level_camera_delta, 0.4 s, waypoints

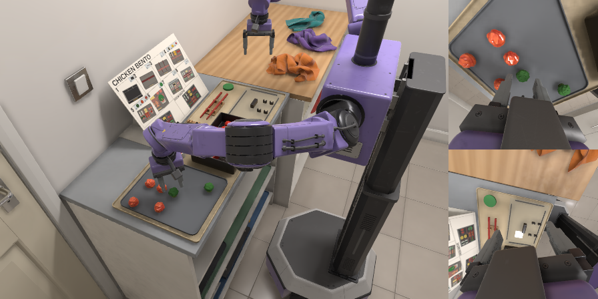R 113 634 1247, -1 100 0, 100 1 -6, 94. L -202 787 669, 0 100 1, 95 0 32, 46. Base. Camera 850, -3 69 72, 100 4 0

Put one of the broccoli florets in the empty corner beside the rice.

R500500500 L499529499499500500500 B500500500
